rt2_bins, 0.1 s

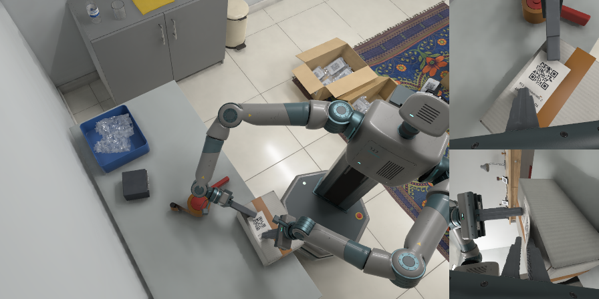R 523 -331 136, -18 96 -23, -15 -26 -95, 12. L 568 -239 131, 14 -40 -90, -95 -31 0, 0. Base. Camera 982 -238 1624, -39 -22 -89, -55 83 4

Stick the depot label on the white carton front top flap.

0 129 122 129 127 128 127 230 128 128 128 128 128 128 255 128 128 128
